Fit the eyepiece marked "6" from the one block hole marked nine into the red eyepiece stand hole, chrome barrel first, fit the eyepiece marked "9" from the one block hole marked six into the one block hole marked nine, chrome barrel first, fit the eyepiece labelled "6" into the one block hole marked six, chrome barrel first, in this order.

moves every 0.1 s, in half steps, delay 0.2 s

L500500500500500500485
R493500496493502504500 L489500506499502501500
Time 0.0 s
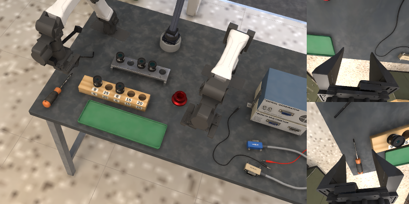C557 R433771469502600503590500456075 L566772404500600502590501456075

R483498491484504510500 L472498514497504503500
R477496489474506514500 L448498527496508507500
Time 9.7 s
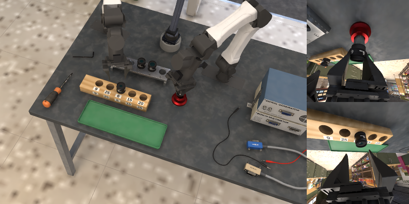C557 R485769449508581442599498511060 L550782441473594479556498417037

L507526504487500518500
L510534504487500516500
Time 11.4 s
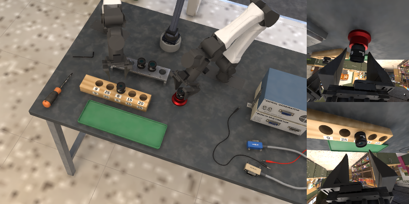C557 R485769449508581442599498511060 L552789442460586470557498418060

R520574486 L497444497
R513568493 L499446501500500503500
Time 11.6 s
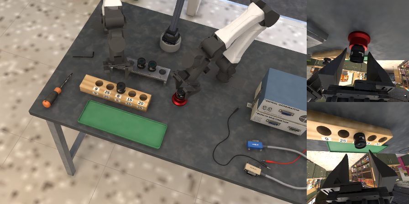C557 R487772448508581442599498512060 L553788443461587471556498417060

R507548496 L500456503
R503526500 L501470504501502501500
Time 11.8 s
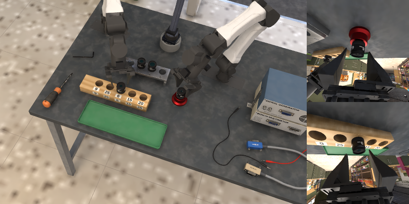C557 R488778447509581442599498512060 L552783443460587471556498417060

R501512501500500500460 L501478501
R500508503500500500460 L500484503
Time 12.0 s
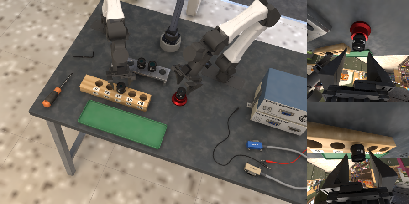C557 R489783446509581442599497512060 L553779443460587471556498417060

R500506503501500501460
R503506503501500501462 L499492499
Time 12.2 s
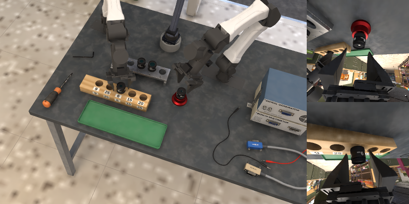C557 R489784446509581442599497512058 L553777444460587471556499417060

hold
hold
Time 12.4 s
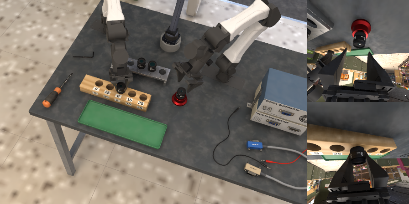C557 R489784446509581442599497512037 L553776444460587471556499417060

hold
hold
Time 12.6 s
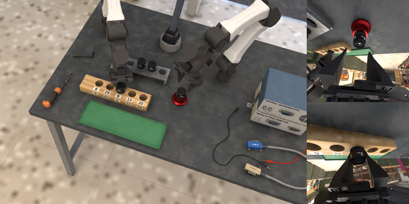C557 R489784446509581442599497512037 L553776444460587471556499417060

hold
R500480497499500499500
R500456494496500499500
R503436492
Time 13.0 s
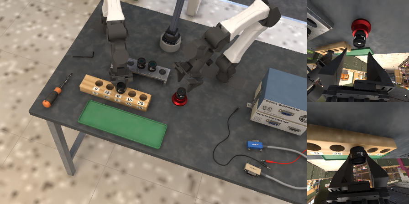C557 R489784446509581442599497512037 L553776444460587471556499417060

R497428494
R472428503501508499500
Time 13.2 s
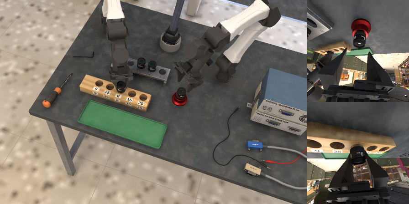C557 R489782446509581442599497512037 L553776444460587471556499417060

R442436513508516500500
R419462518517524500500
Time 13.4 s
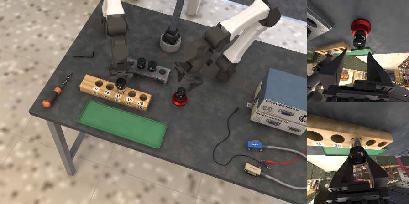C557 R488775446509581442599497512037 L553776444460587471556499417060

R412488522521528501500
R416504521520526500500
